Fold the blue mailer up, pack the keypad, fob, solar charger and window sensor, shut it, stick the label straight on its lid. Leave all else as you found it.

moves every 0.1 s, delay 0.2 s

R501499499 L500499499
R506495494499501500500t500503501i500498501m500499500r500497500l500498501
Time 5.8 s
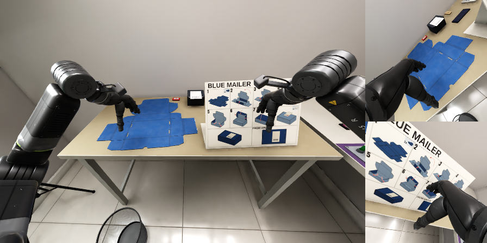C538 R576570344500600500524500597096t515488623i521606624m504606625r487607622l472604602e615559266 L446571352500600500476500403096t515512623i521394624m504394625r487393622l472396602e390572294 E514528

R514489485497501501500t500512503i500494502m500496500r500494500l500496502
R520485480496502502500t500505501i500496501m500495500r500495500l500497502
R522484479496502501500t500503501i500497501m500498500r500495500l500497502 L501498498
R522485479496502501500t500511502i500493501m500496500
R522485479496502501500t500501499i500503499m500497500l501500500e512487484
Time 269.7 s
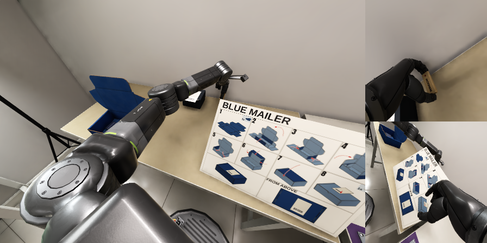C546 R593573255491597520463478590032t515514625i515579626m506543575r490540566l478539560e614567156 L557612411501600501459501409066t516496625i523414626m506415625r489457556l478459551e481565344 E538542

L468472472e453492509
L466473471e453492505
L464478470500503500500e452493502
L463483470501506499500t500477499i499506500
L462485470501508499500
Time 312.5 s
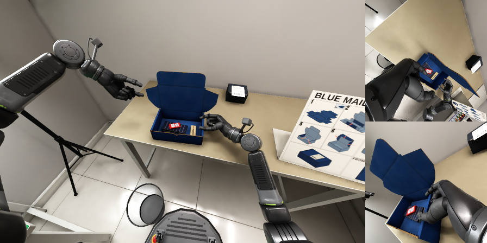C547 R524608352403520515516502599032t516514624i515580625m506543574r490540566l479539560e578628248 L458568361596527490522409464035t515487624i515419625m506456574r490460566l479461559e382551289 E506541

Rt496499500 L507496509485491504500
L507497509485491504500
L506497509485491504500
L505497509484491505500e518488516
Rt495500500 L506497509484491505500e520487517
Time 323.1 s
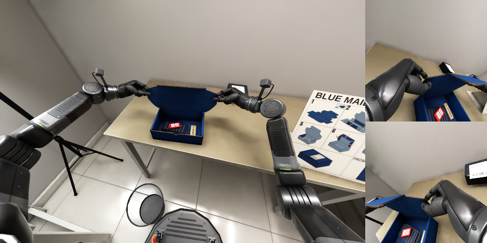C547 R539584368407534515515498599000t515540623i517553624m506544570r490540562l479540556e589612270 L460584380593534486484503401000t515461624i516446625m506457573r490460565l479461559e386572289 E506541

Rm500500497r500500497l500500498 Lt503477489m500500497r500500497l501499498
L501498499m500500497r500500497l501499498e503508500
Rm500500497r499501498l500501498 Lm500500497l501499498e505515499
Lm500500497r500499497l500500498e507519500
Le509520500
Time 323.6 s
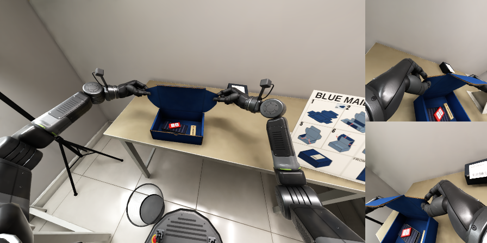C547 R539584368407534515515498599000t516540623i517552624m506544565r491540558l479540553e589612270 L460584380593534486484503401000t516459623i517447624m506457568r490460560l479460555e386573289 E506541

Rm500501499r500501499l500501499 Lm500500497r500499497l500500498e510520500
Le511520501
Le513520501
Rr500502499 Lm500499498r499499499l500499499e515520502
Le516520502
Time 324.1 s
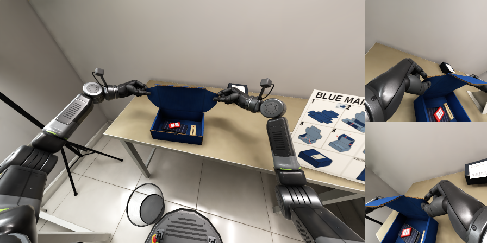C547 R539584368407534515515498599000t516540623i517552624m507545563r490542556l478542551e589612270 L460584380593534486484503401000t516459623i517447624m506456564r490459557l479460552e390583289 E506541

R501500498500501500500 L501499498500499500500e516520501
R500499496500508500500e494509493 L501499496500492500500e505518490
R499499492501515500500 L500499492500485500500e490512479
R497499490501518500500 L500499490500482500500e482505475
R497499490500518500500 L500500490500482500500
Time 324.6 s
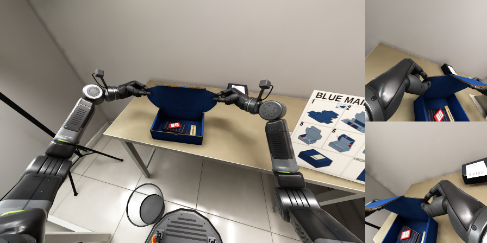C547 R539584368408534520520498598000t516540623i517552624m507545563r490543556l478542551e588613269 L460584380594534491490503401000t516459623i517447624m506455563r490458556l478459551e396594287 E506541

R496500491500518501500 L501500490500482499500
R495500491500519501500e477514488 L503500489500482499500
R494500490500519501500e480511490 L505500488500482499500
R493500490500518500500e480509492 L506500488500482499500
R491500491500518500500e477508494 L508500488500482499500t504480491i505525488r500499499
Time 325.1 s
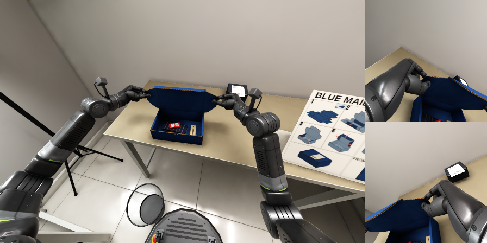C547 R538585364422533553555498583000t515541622i517553624m507545563r490543556l478542551e579622262 L460584376591534526527503404000t514457622i516446624m506455563r490458556l478459551e388595275 E506541

R488500490500518501500t505520491i504476487e475507496 L510499487500482500500
R485499490500518501500e473506498 L513499486499481499500
R482499490500518501500t505517492e472503501 L516499486499481499500t505483493i505527486
R478500491500518501500e470501504 L520500486500482499500
R476500492500516500500e472499506 L521500486500483499500
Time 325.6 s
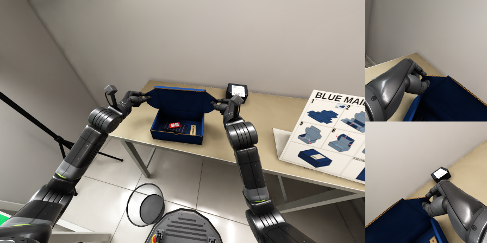C547 R535585360445533577581498559000t515543622i517554625m507545563r490543556l478542551e567626258 L462584371576533556558502419000t514455622i516444625m506455563r490457556l478459551e398610270 E506541

R483500495500510500500e482498505 L515499491500489500500t503480491i505526486
R492499499t503520491 L509499496
hold
L504500499t503478489i505524487
hold
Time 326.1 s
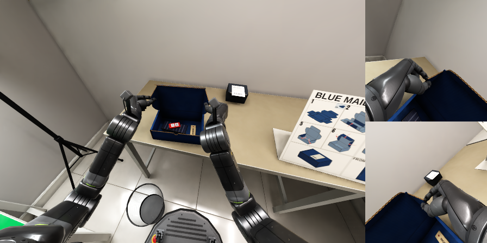C547 R529585357461532586591499541000t516540623i517553624m507545563r490543556l478542551e556626260 L467584367563532571574502433000t516459623i516446624m506455563r490457556l478459551e415620270 E506541

Rt503519492i504480491 Lt502484493i503517492
Rt502515494i503484493m500500499e505499503 L504500499499501500500t501495498i501505498
R498500501t501509497i502490496e510498505 Lt499501500i499499500
R498500501500498500500t501503499i501497499m500500501e512497506 Lt498502500i497499500
R499500501t500501500i501500500m500500501e512497506 Lt499501500
Rt500500499i500501500e511497506 L503500499499500500500t500501500i500501499
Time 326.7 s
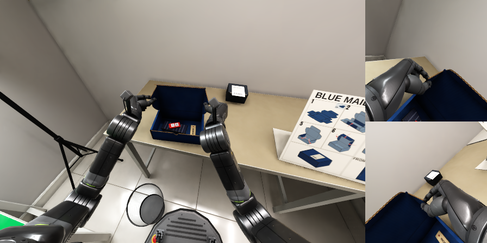C547 R529584357461532586591499542000t516540623i517553624m507545563r490543556l478542551e558626261 L467584367563532571574502433000t517459623i519445625m506455563r490457556l478459551e416620270 E506541

R500500501500498499500t500501499i500499499e514496506 L501500500499501500500t500503500i499499499
R503500501500494499500t500500499i500500499e525495505 L499500501500505501500t500508501i499494500m500502503r500501502l501502502
R506500500500490500500t500497500i500502499e535493503 L495500501500509501500t500506501i499495500m500503504l501502503
R508500499499488500500t500488501i499510500m500500502r500498504l501498502e535493499 L494500501500511500500t500509501i499490500m500501507r500502506l500501505
R509499498499488499500t499493501i498508501m500501504l500498503e530495496 L493499501500512500500t499505500i499494499r500501504l500501504
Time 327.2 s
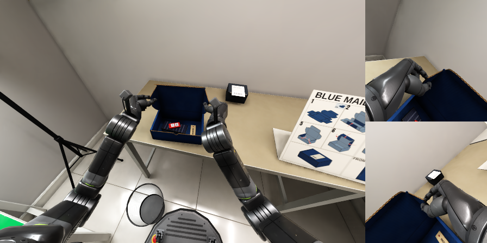C547 R529585358457532585589498546000t516539623i517555624m507545563r490543556l478542551e567624264 L467584367565532569572502431001t516464624i516440625m506456563r490457556l478459551e414620270 E506541

R509499498500487499500t499490501i498513501m500499506r500499503l501497503e530495494 L492500501500513501500t499508500i499491500m500500504
R510499498500486500500t499495501i498510501m500500504r500499506l500499504e534493493 L490500501500514501500t499505500m500500502r500500502l500500502
R512499498500486500500t499491501i499511500m500498505r500499505e537489492 L489499501500515500500t500507500i500495500m500500502r500500502l501500502
R514499498500485500500t499496500i500501500m500499504r500499505l500500503 L488498501500515500500t500505500i501499500m500499503r500500502
R515499498500484500500t500493500i501503500m500499504l501499502 L487498501500516501500t500507500i501498500r500500502l501500502
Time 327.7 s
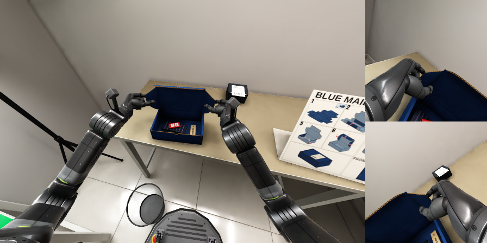C547 R532585357439533572576498565016t515527624i515570625m507544569r490541560l479539555e584620261 L463585367579533552554502416017t515474624i514427625m506458571r490459562l478461557e398611268 E506541

R515499498500483499500t500496500i501500500r500500502l501500502 L487499501500517501500r500500502
R514499498500484499500t500494500i500504500 L487499502500516500500t500505500i500497500r500500502l500500501
R514499498500484500500t500499500i500499500l500500501 L486499503500515500500t500501500i500500501e485473503
R514499498500483500500t500496500i500504500l500500501 L486499503500515501500t500503500i500497500e498492506
R515499499500482500500i500503500 L487498503500518501500i500498500e507505510
